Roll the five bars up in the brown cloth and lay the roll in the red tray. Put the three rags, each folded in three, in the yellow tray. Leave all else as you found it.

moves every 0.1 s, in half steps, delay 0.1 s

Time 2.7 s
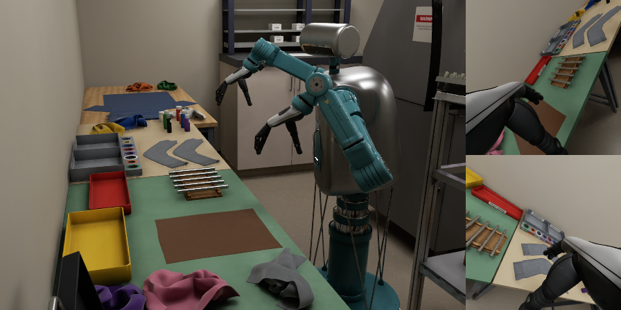C519 R501590677500600500401500513096t515488623i521606624m504606625e536551746 L533604571500600500599500487096t515512623i521394624m504394625e594613545

hold
R500494500 L500496500
R502482500e495506497 L502484500e494490501
R504468499e495504495 L502468500e492476502
R504456499500500502500e498492492 L502456500500500502500e496462501
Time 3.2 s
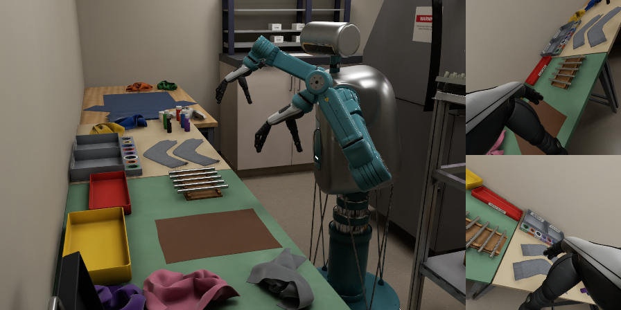C519 R501587677500600500401500513096t515488623i521606624m504606625e536551746 L533602571500600500599500487096t515512623i521394624m504394625e593612545

R502448500e502486491 L502448500e493452496
R500448500e504484491 L500448500e490452494
R498456500e504482493 L500456500e495458497
R500460500e505480495 L500460500e500460498
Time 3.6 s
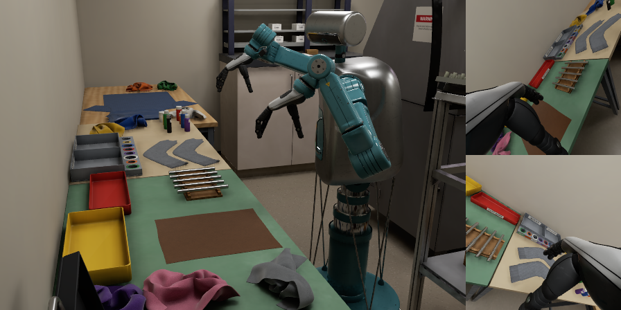C519 R502576677499600500401499513096t515488623i521606624m504606625e536548744 L533591571499600500599501487096t515512623i521394624m504394625e591603544

R500464500e505480495 L500464500e502462500
R500466500e505478495 L500464500e500464500
R498468500e505480495 L500466500e500464500
R498468500e504484493 L500466500e500466500
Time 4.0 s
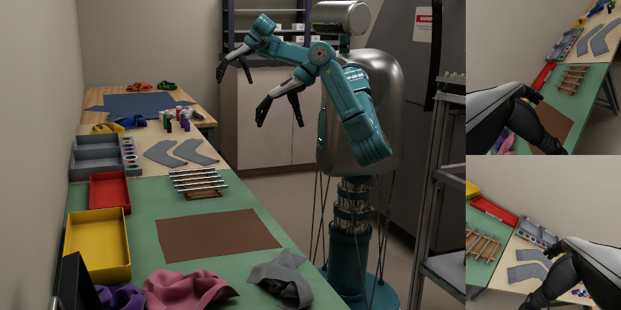C519 R502568677499600500401499513096t515488623i521606624m504606625e538544743 L533583571499600500599501487096t515512623i521394624m504394625e591594544

R500466500e504484493 L498466500e498464500
R500466500e504486491 L498466500e498464500
R498472500e502494489 L498472500500500498500e499470502
R496486501500500498500e500506490 L498484500e499482506
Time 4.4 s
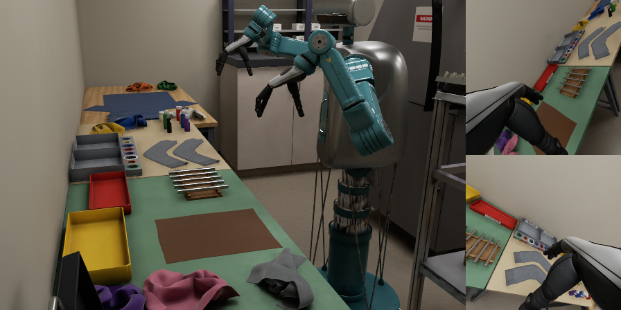C519 R501561677499600500401499513096t515488623i521606624m504606625e539540741 L533576571499600500599501487096t515512623i521394624m504394625e591587544

Re498512492 Le499496506
hold
hold
hold
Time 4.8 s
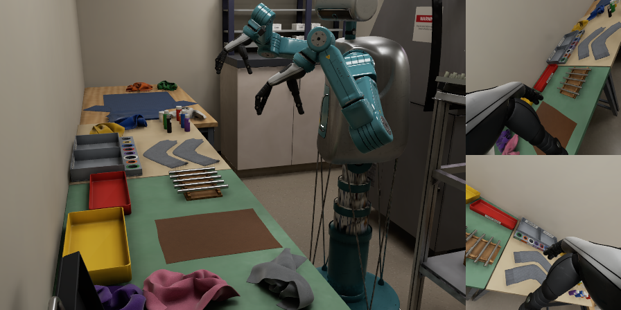C519 R501561677500600500401500513096t515488623i521606624m504606625e538542740 L533575571500600500599500487096t515512623i521394624m504394625e591585545

hold
B500502501
B502508505
R500500498 B504517510
B507527514
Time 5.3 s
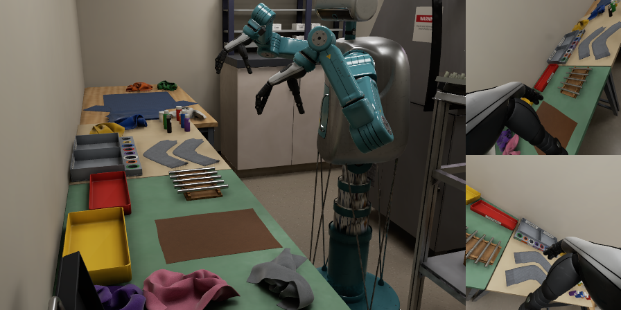C519 R501560676500600500401500512096t515488623i521606624m504606625e538542738 L533574569500600500599500488096t515512623i521394624m504394625e591585543

B508535519
B510542523
B511549527
B512555530
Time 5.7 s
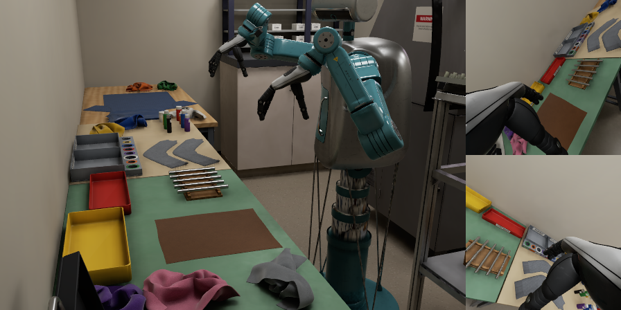C519 R495560655500600500400500506096t515488623i521606624m504606625e529542719 L534574550500600500600500494096t515512623i521394624m504394625e593585528

B513559533
B513562535
B514565536
B514566536
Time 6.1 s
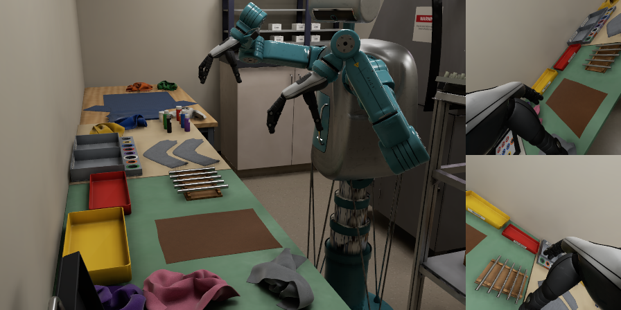C519 R489560617500600500400500496096t515488623i521606624m504606625e516542684 L538574517500600500600500504096t515512623i521394624m504394625e599585501

B514565536
B513563535
B513560534
B512556531
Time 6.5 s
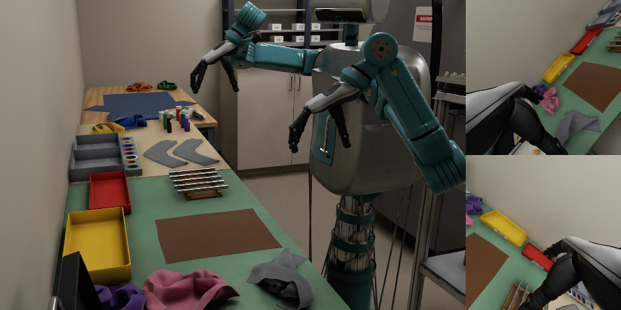C519 R487560574500600500401500485096t515488623i521606624m504606625e506542644 L546575480500600500599500515096t515512623i521394624m504394625e609585471

B512551528
B510545525
B509538521
B507530517
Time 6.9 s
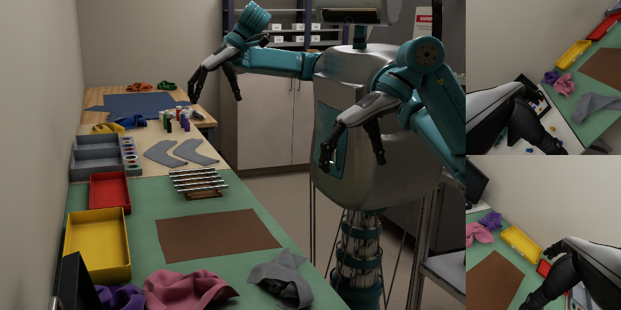C519 R488560540500600500403500476096t515488623i521606624m504606625e501542612 L556575451500600500597500524096t515512623i521394624m504394625e620585448

B505521512
B503512507
hold
hold
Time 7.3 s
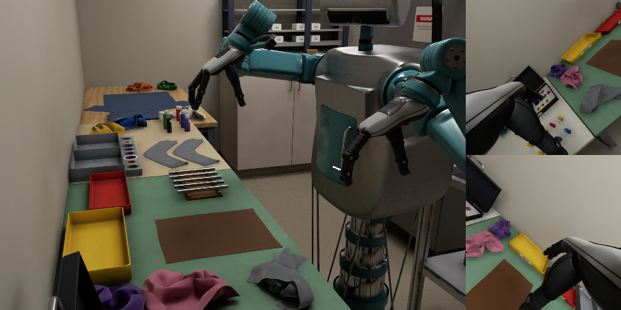C519 R490560525500600500404500472096t515488623i521606624m504606625e500542597 L561575439500600500596500528096t515512623i521394624m504394625e625585439

hold
hold
hold
R499504504500498500500t500504501i500497501m500496500
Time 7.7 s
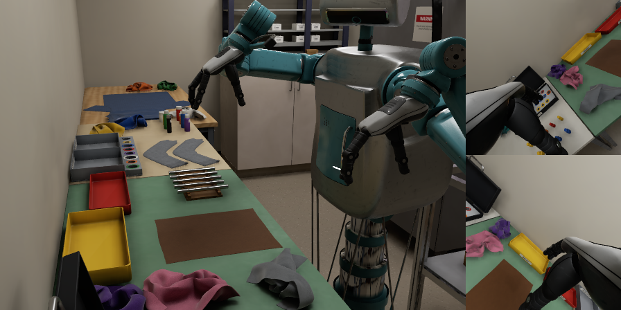C519 R490560525500600500404500472096t515488623i521606624m504606625e500542598 L561574440500600500596500528096t515512623i521394624m504394625e625585439

R497512513500492500500t500509501i500491501m500491500e493496524
R494526526500484500500t500511501i500489501m500488500e487496550
R489538540500476500500t500513500i500488500m500488500e484498578
R487548550500470500500t500512500i500489500m500488500
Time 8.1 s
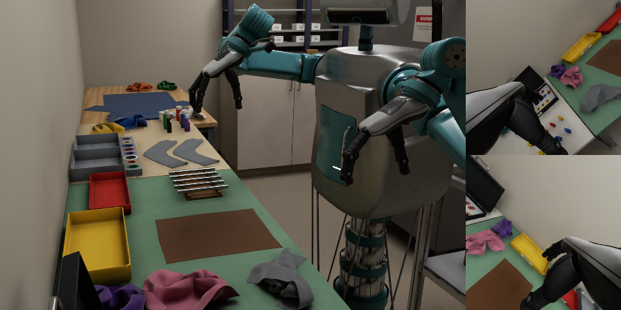C519 R489563528500600500406500467086t515496624i521597626m504598625e498542603 L561574440500600500596500528096t515512623i521394624m504394625e625585439

R486552555500466498500t500512500i500489500m500488500
R487554557500466498500t500513500i500489500m500488500
R487554557500466500500t500513500i500489500m500488500
R488554554500466500500t500511500i500488500m500488500
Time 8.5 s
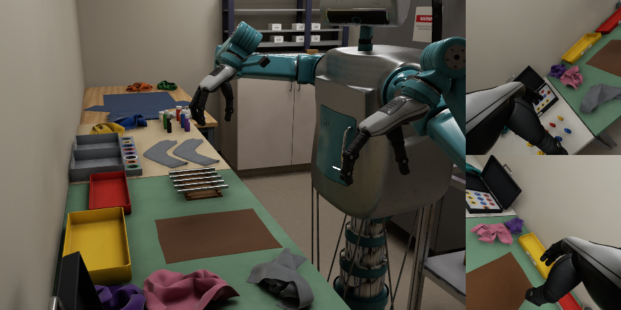C519 R487574539500600500416500445057t515511624i521583626m504583625e496549622 L561574440500600500596500528096t515512623i521394624m504394625e625585439

R486554555500464500500t500499500i500499500m500499500
R485554557500464500500t500507499i500494499m500497499
R487556557500466498500t500500499i500497500m500497500
R487556557500466498500t500504500i500495500m500495500
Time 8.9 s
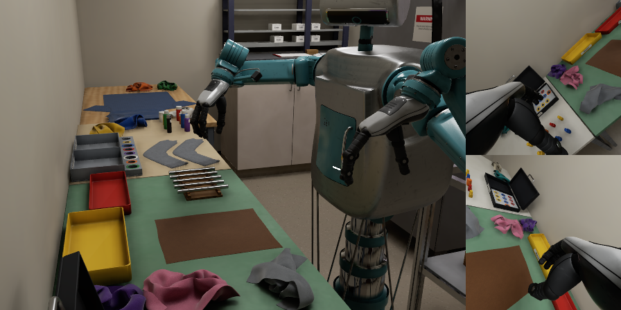C519 R484586551499600500434499425042t515519624i521575625m504575625e498559640 L561574440500600500596500528096t515512623i521394624m504394625e625585439

R486554555500466500500t500505500i500496500m500498500
R486554555500466500500t501518496i500489497m500495498
R487556557502466500500t500499500i500499500m500499500
R487556557502464500500t500496501i500503501
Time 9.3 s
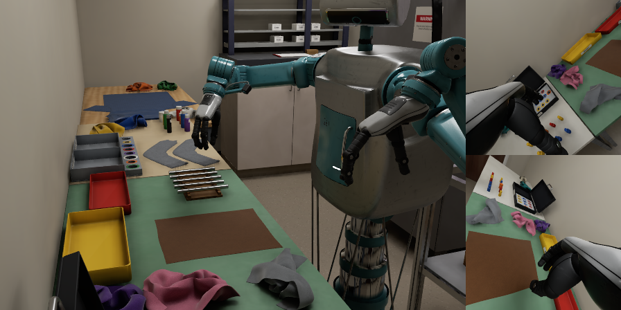C519 R481598563500600500455500411026t515527623i521567625m504570625e505565655 L561574440500600500596500528096t515512623i521394624m504394625e625585439

R484554555500464500500
R484554555500464500500
R487554557500466500500i500501500
R487556557500466500500
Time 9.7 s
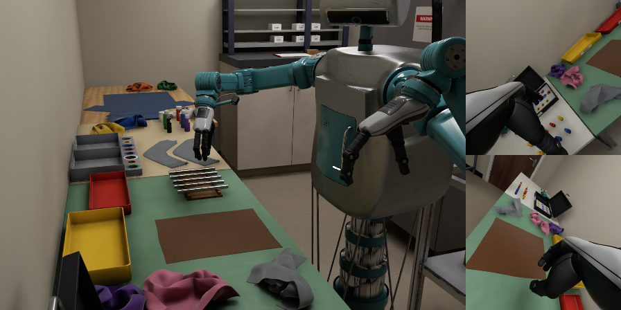C519 R478610575500600500480500402031t515524624i521570626m504570625e511569663 L561574440500600500596500528096t515512623i521394624m504394625e625585439

R487556557500464500500
R487556557500464502500
R486554555500464502500
R487550550502468500500
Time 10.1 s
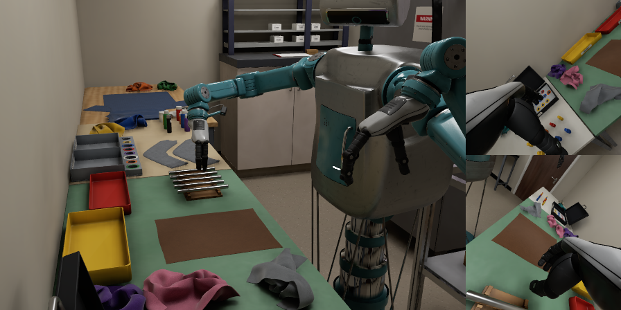C519 R475622587500600499506499400032t515523624i521570626m504570625e515573667 L561574440500600500596500528096t515512623i521394624m504394625e625585439

R490544544502472500500
R493530530500480500500
R496516517500488502500
R499506506
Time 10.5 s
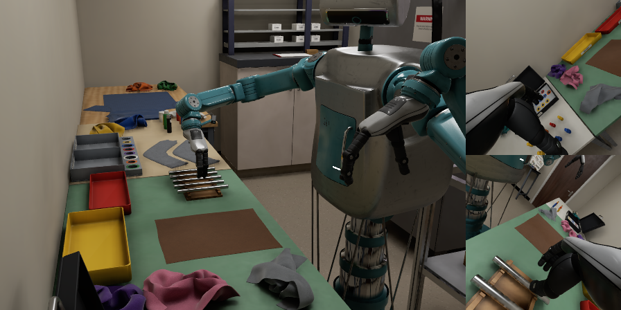C519 R473631597501600499526499403032t515523624i521570626m504570625e516576666 L561574440500600500596500528096t515512623i521394624m504394625e625585439

R500502502
hold
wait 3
R499500502
hold
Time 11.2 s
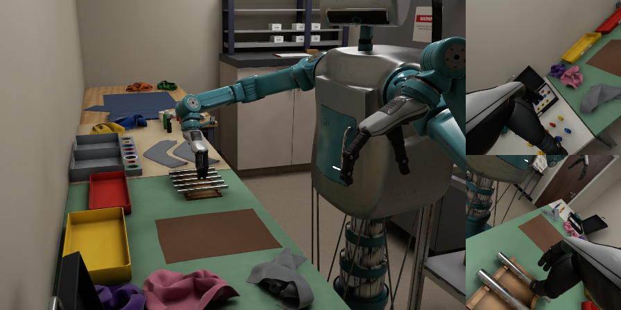C519 R473632598500600500528500404032t515523624i521570626m504570625e516576666 L561574440500600500596500528096t515512623i521394624m504394625e625585439

hold
hold
R502506500
R504516499
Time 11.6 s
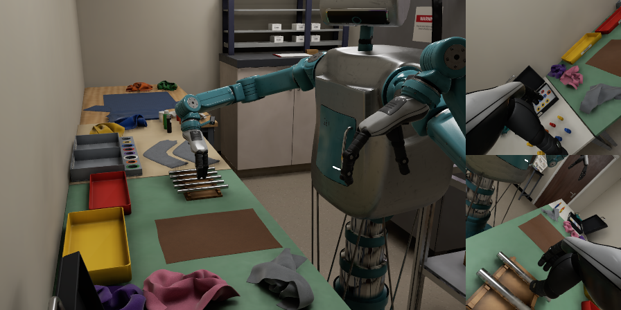C519 R473632598500600500528500404032t515523624i521570626m504570625e516576666 L561574440500600500596500528096t515512623i521394624m504394625e625585439

R508532498
R508544500
R508548500
R504542499
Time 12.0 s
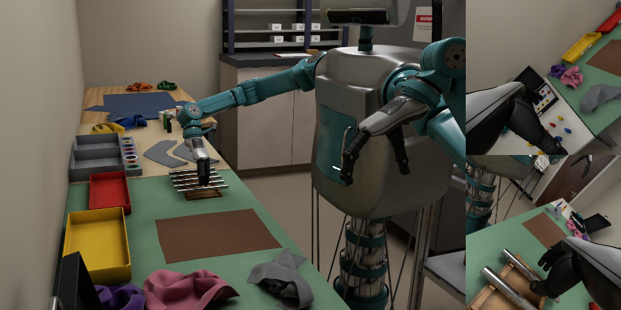C519 R474639598500600500528500404032t515523624i521570626m504570625e517578666 L561574440500600500596500528096t515512623i521394624m504394625e625585439

R502528500
R500514500
R500504500
hold
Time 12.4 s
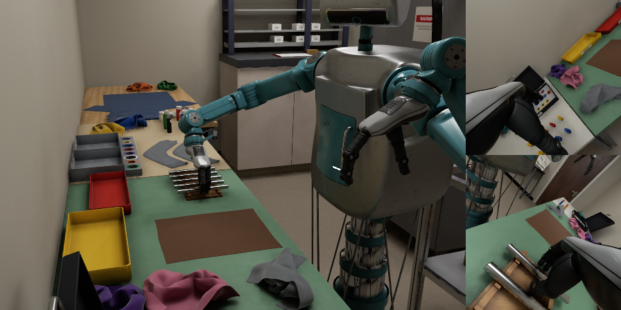C519 R475644598500600500528500404032t515523624i521570626m504570625e517581665 L561574440500600500596500528096t515512623i521394624m504394625e625585439

hold
Rt500505500i500494500m500495500
hold
Rt500505500i500494500m500495500
Rt500505500i500494500m500495500
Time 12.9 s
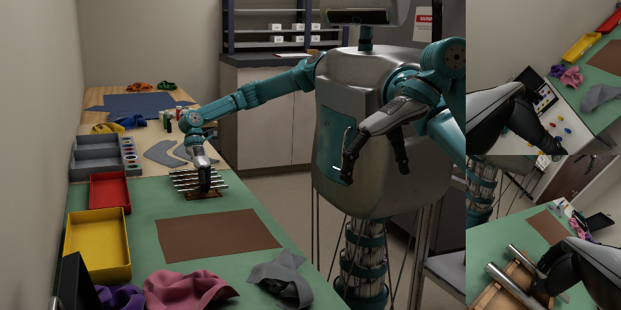C519 R475644598500600500528500404023t515527624i521565626m504566625e517581665 L561574440500600500596500528096t515512623i521394624m504394625e625585439

Rt500504500i500494500m500495500
Rt500504500i500494500m500495500
Rt500504500i500493500m500495500
Rt500505500i500499499m500495500
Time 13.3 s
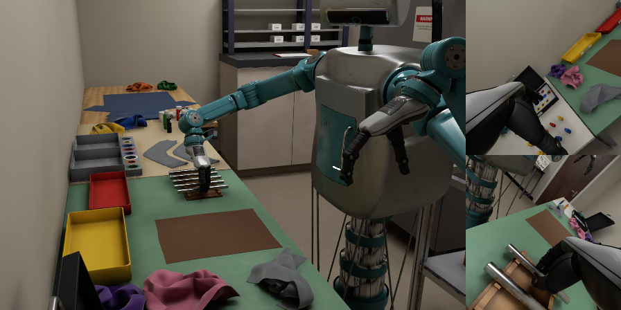C519 R475644598500600500528500404013t516532625i521559626m504560625e517581665 L561574440500600500596500528096t515512623i521394624m504394625e625585439

Rt499500500m500495500
Rt500505498i500494498m500499499
Rt501513496i499488497m500497498
Rt502520493i499485495m500495497
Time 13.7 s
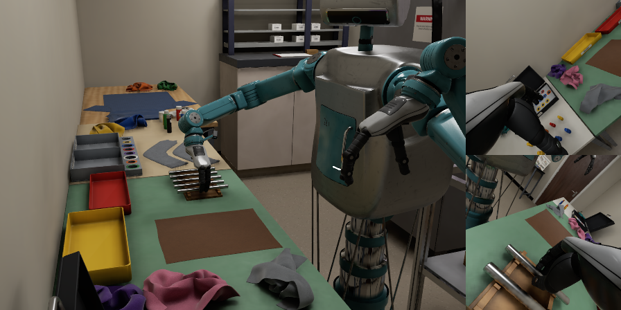C519 R475644598500600500528500404010t515532625i521558626m504558626e517581665 L561574440500600500596500528096t515512623i521394624m504394625e625585439

Rt502520493i499485495m500494497
Rt502520493i499485494
Rm501494497
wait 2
R500496500
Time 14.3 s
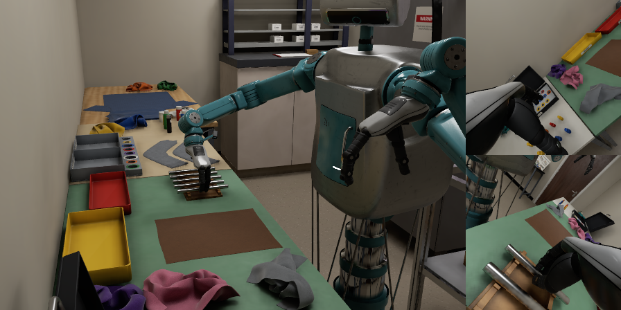C519 R475644598500600500528500404008t516534624i522556626m505557625e517581665 L561574440500600500596500528096t515512623i521394624m504394625e625585439

R500490500
R500478498500502500500
R499466494500504500500
R499464486500508500500e495482505
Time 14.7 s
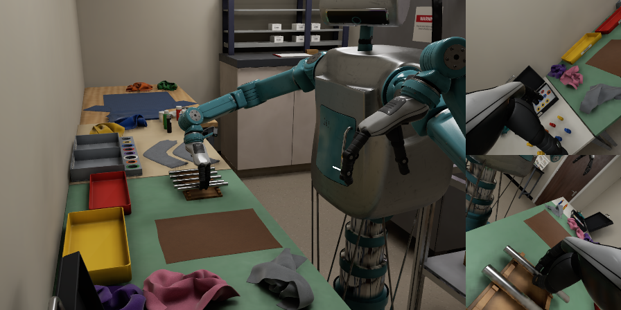C519 R475641598500600500527500404008t515533624i522556626m505557625e517580665 L561574440500600500596500528096t515512623i521394624m504394625e625585439

R498470476500514500500e494484501
R497480464500522498500
R498490455500528498500
R496498450500532500500
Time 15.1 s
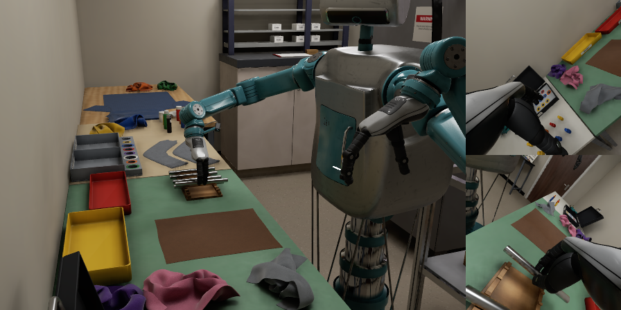C519 R474636591501600500514500401008t515533624i522556626m505557625e516577666 L561574440500600500596500528096t515512623i521394624m504394625e625585439

R496500448500536502500
R498502447500536500500
R498502447498534500500
R495502446498534500500
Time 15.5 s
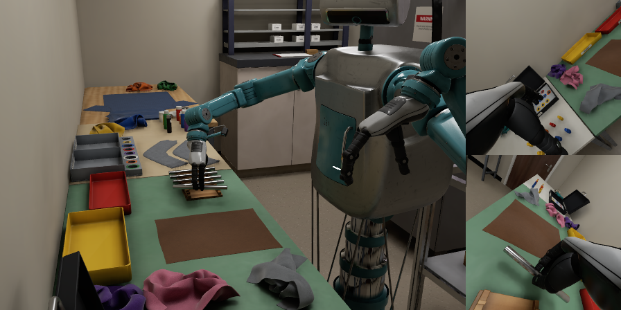C519 R473637580501600501488501401008t515533624i522556626m505557625e514579662 L561574440500600500596500528096t515512623i521394624m504394625e625585439

R495500446500536500500
R497500445500536500500
R498500447500536500500
R498502447500536500500
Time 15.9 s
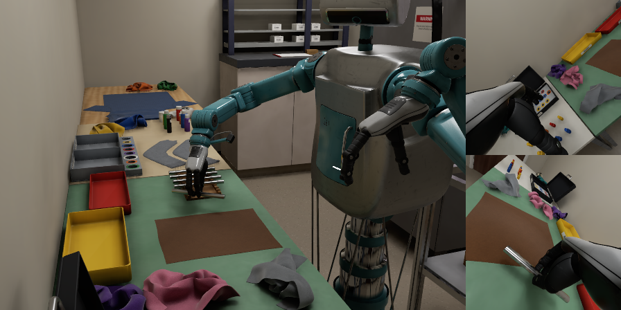C519 R472637569501600501463501407008t515533624i522556626m505557625e511582656 L561574440500600500596500528096t515512623i521394624m504394625e625585439

R495502446499534502500t503521492e486516458
R495502446499534502500
R498500447500536500500
R498500447500536500500
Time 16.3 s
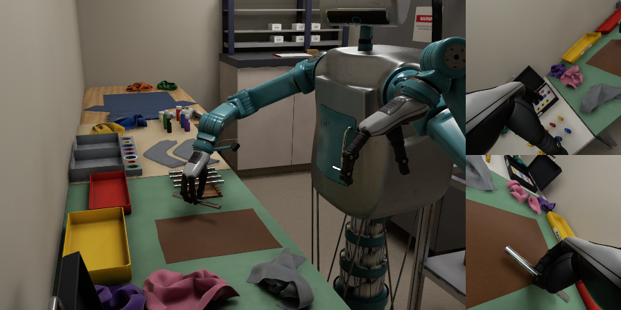C519 R472638557500600500440500420008t515534624i522556626m505557625e509586647 L561574440500600500596500528096t515512623i521394624m504394625e625585439

R496502448500536500500
R495502446500536500500
R497502445500534500500
R497502445500534502500
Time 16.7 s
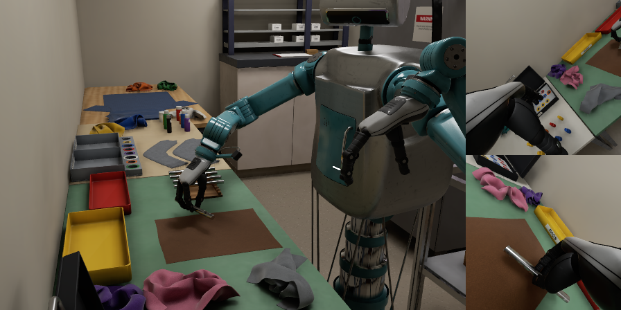C519 R471638545501600500421501438008t515534624i522556626m505557625e507591634 L561574440500600500596500528096t515512623i521394624m504394625e625585439

R496502448500534502500
R498502449500534500500
R497504451500532500500
R498508459500526502500
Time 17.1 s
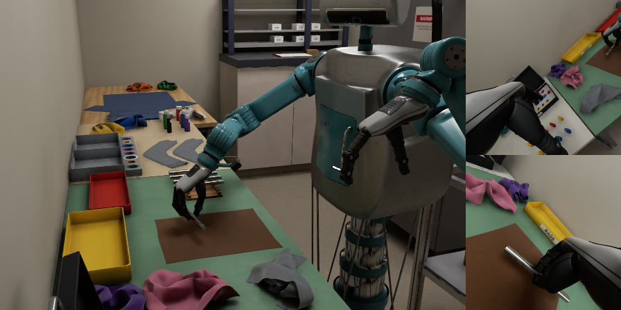C519 R470639534501600500408501460008t515534624i522556626m505557625e508594618 L561574440500600500596500528096t515512623i521394624m504394625e625585439

R499514469499520502500
R500522482498512500500
R500528490500506500500t504520492e506504484
R499530496e504504493
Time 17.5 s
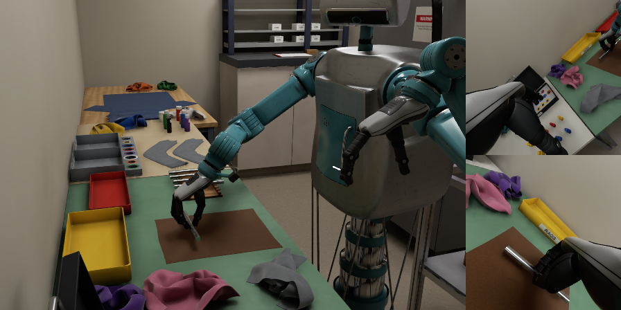C519 R469643528500600500404500473008t515534624i522556626m505557625e510595608 L561574440500600500596500528096t515512623i521394624m504394625e625585439

R500526500e505506497
R500518502
R500508500
R500502500
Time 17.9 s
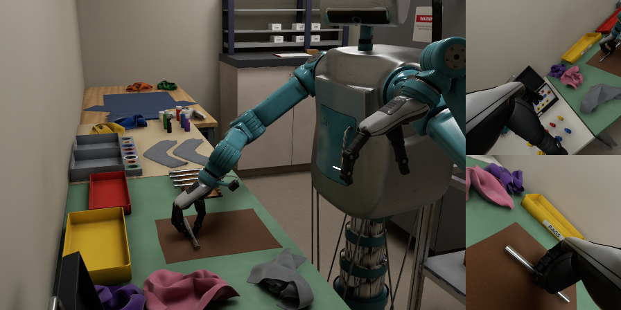C519 R469648528500600500404500473008t516534624i522556626m505557625e511596606 L561574440500600500596500528096t515512623i521394624m504394625e625585439

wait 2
R500500500
R500504500
Rt501520493i498485494
hold
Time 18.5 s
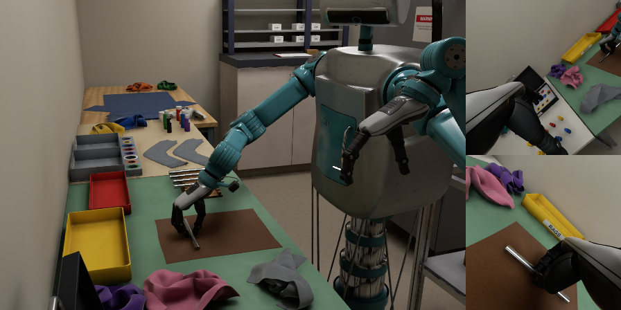C519 R469649528500600500404500473008t516533624i522556626m505557625e511597606 L561574440500600500596500528096t515512623i521394624m504394625e625585439

hold
Rt502518494i499487495m500495498
Rt501510497i499495497m500500499
Rt500500499i500505499m499505500
Rt500497500i500508499m500506500
Rt500496500i500507500m500506500
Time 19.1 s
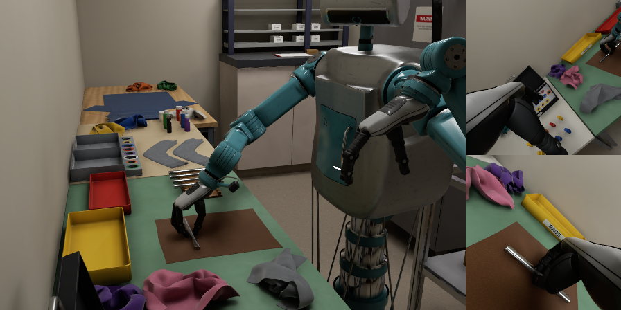C519 R469649528500600500404500473010t515533624i521558625m504559625e511597606 L561574440500600500596500528096t515512623i521394624m504394625e625585439

Rt500496501i500506501m500503501
Rt500496501i500503501
R500502500
Rt500497501
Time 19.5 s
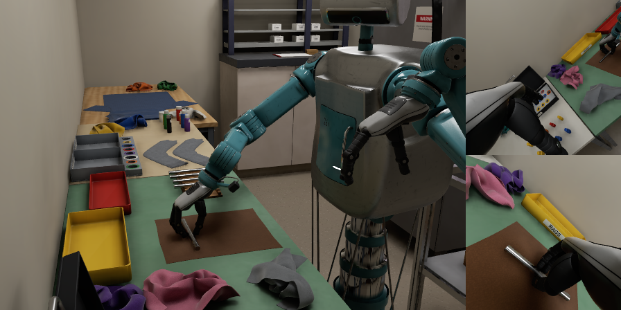C519 R469649528500600500404500473019t515530624i521564625m504564625e511597606 L561574440500600500596500528096t515512623i521394624m504394625e625585439

hold
hold
R500498500t501498500
R500492500t501496500i500502500m500502500
R500474500t500497500i500501500
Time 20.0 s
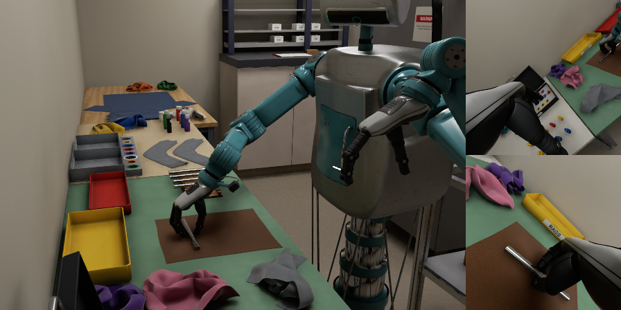C519 R469648528500600500404500473021t515528625i521565625m504564626e511597606 L561574440500600500596500528096t515512623i521394624m504394625e625585439

R500458502i500502500m500503500
R500450510500496500500t500498500i500503500m500504500
R500452518500490500500t500499500i500502500m500503500
R499462531500480500500t500497500i500503500m500503500
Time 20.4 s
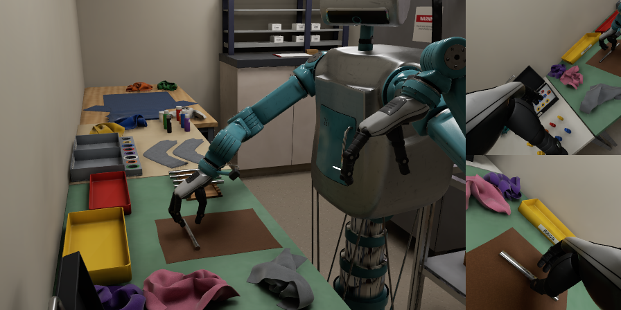C519 R470640529500600500404500471027t515526625i521568625m504568625e509595608 L561574440500600500596500528096t515512623i521394624m504394625e625585439

R499478546500474500500e485486565
R501490555500470500500
R502496561500466500500
R502500561501464498500
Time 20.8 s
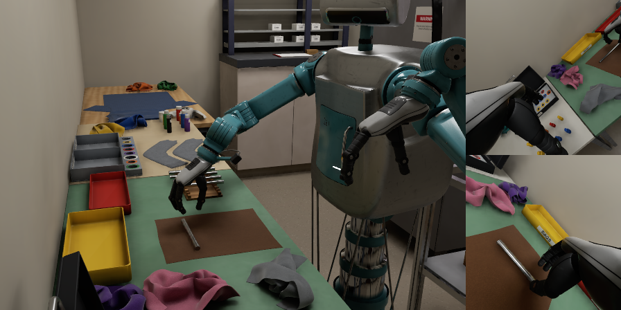C519 R470635540499600500412499452032t515523625i521570625m504570626e507592621 L561574440500600500596500528096t515512623i521394624m504394625e625585439

R500500562501464498500
R500500562500466500500
R500500562500466500500
R500498562500466498500
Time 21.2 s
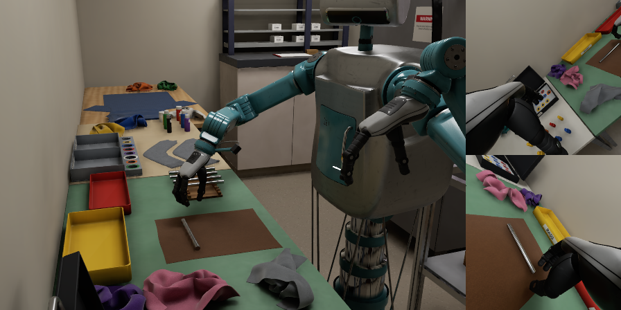C519 R470635553499600500428500431032t515523625i521570625m504570626e507589638 L561574440500600500596500528096t515512623i521394624m504394625e625585439

R500498562500466498500
R500498562500464500500
R500500562500464500500
R500500562500466498500
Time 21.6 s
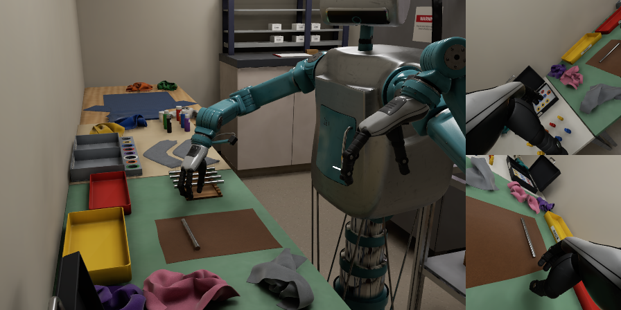C519 R470635566499600500448500414032t515523625i521570625m504570626e510584652 L561574440500600500596500528096t515512623i521394624m504394625e625585439

R500500562500466498500
R500498562500464500500e513474538
R500498562500464500500
R500500562500464500500
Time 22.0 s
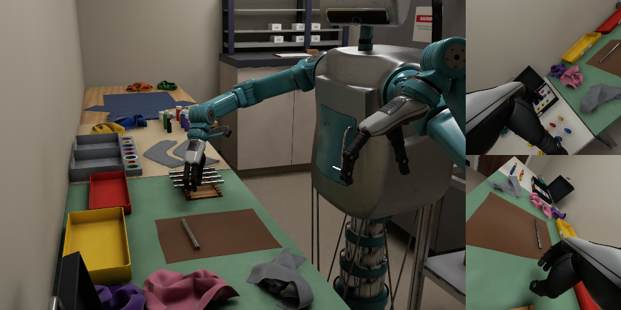C519 R470634580500600500472500404032t515523625i521570625m504570626e514579662 L561574440500600500596500528096t515512623i521394624m504394625e625585439

R502500561502464500500
R502500561502464500500
R502500561500464500500
R502500561500466500500
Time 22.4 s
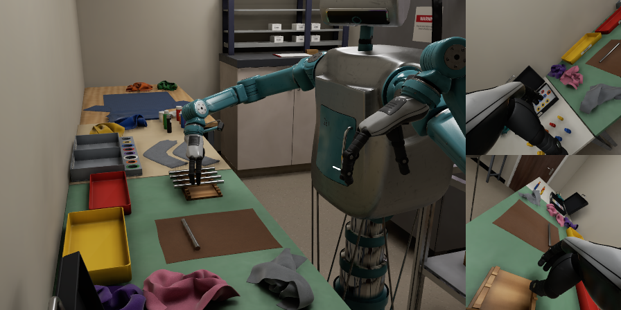C519 R471634593500600500498500400032t515523625i521570625m504570626e517576667 L561574440500600500596500528096t515512623i521394624m504394625e625585439

R500502560502466500500
R500506551502470500500
R500512543500474500500
R501522531500482500500
